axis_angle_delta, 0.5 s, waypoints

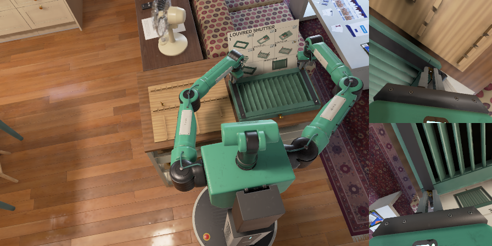R 691 -558 70, 1 3 -100, 16 99 3, 12. L 692 -132 68, 1 0 -100, 91 42 1, 12. Base. Camera -295 193 1504, 47 1 -88, -16 -98 -10

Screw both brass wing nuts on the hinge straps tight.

right position: 0.0 0.0 -0.3; rotation: 0.00 0.03 -1.00 62.3; gripper: 0.0
left position: 0.0 0.1 -0.3; rotation: 0.00 0.01 -1.00 62.7; gripper: 0.0
base: 0.0 0.0 0.0
